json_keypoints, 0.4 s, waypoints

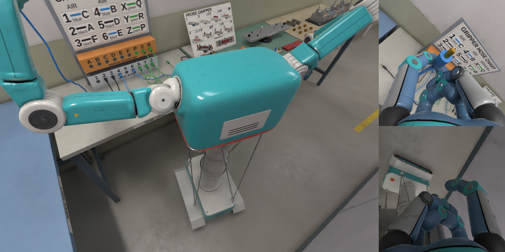R 162 -596 938, -28 -1 -96, -94 17 28, 0, tips 0 18 95, 15 0 123, 0 -16 67, -15 0 123. L 238 587 1426, 88 23 -42, 41 13 91, 0, tips 0 -18 95, 16 0 124, 0 16 67, 3 0 114. Base. Camera -456 339 1597, 59 -22 -78, -33 -94 1
{"right": {"points": [195.6, -594.3, 1053.0, 171.0, -597.6, 935.2, 152.1, -594.2, 940.7], "thumb": [0.0, 18.1, 95.4], "index": [15.4, 0.0, 123.0], "middle": [0.0, -16.2, 66.6], "ring": [-15.4, 0.0, 123.0]}, "left": {"points": [133.1, 559.8, 1477.0, 242.3, 588.5, 1435.2, 234.2, 586.0, 1417.1], "thumb": [0.0, -17.8, 95.3], "index": [15.6, 0.0, 124.3], "middle": [0.0, 15.8, 67.2], "ring": [2.5, 0.0, 114.5]}, "base": [0.0, 0.0, 0.000]}

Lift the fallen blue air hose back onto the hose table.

{"right": {"points": [200.2, -593.7, 1052.9, 175.4, -597.1, 935.1, 156.5, -593.6, 940.7], "thumb": [0.0, 22.9, 83.7], "index": [15.3, 0.0, 123.0], "middle": [0.0, -16.0, 75.4], "ring": [-15.3, 0.0, 123.0]}, "left": {"points": [135.8, 561.1, 1475.3, 244.9, 589.7, 1433.2, 236.7, 587.2, 1415.1], "thumb": [0.0, -23.8, 84.8], "index": [3.2, 0.0, 118.4], "middle": [0.0, 16.6, 75.9], "ring": [7.0, 0.0, 111.8]}, "base": [20.3, -0.9, 0.125]}
